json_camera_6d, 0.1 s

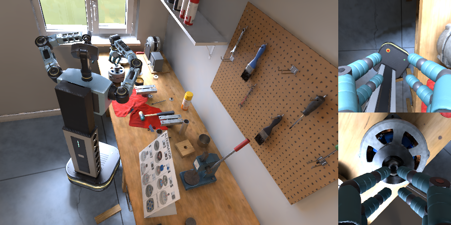R -469 -431 1813, -18 66 72, -53 55 -64, 8, tips 18 -13 129, 19 11 129, -19 13 129, -19 -12 129. L -652 -425 1714, -20 65 74, 94 -9 33, 36, tips 19 26 131, 19 -26 131, -19 -26 131, -19 25 131. Base. Camera 1281, 19 -66 -72
{"right": {"position": [-0.469, -0.431, 1.813], "rotation": [0.825, 0.506, -0.253, -0.535, 0.550, -0.641], "gripper": 0.008, "thumb": [0.018, -0.013, 0.129], "index": [0.019, 0.011, 0.129], "middle": [-0.019, 0.013, 0.129], "ring": [-0.019, -0.012, 0.129]}, "left": {"position": [-0.652, -0.425, 1.714], "rotation": [-0.277, -0.758, 0.591, 0.940, -0.087, 0.329], "gripper": 0.036, "thumb": [0.019, 0.026, 0.131], "index": [0.019, -0.026, 0.131], "middle": [-0.019, -0.026, 0.131], "ring": [-0.019, 0.025, 0.131]}, "base": [0.000, 0.000, 0.000]}

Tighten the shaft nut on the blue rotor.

{"right": {"position": [-0.459, -0.433, 1.822], "rotation": [0.297, 0.738, -0.606, -0.935, 0.097, -0.341], "gripper": 0.015, "thumb": [0.019, -0.016, 0.130], "index": [0.019, 0.016, 0.130], "middle": [-0.019, 0.016, 0.130], "ring": [-0.019, -0.016, 0.130]}, "left": {"position": [-0.652, -0.425, 1.713], "rotation": [-0.276, -0.759, 0.590, 0.940, -0.085, 0.330], "gripper": 0.036, "thumb": [0.019, 0.026, 0.131], "index": [0.019, -0.026, 0.131], "middle": [-0.019, -0.025, 0.131], "ring": [-0.019, 0.025, 0.130]}, "base": [0.000, 0.000, 0.000]}
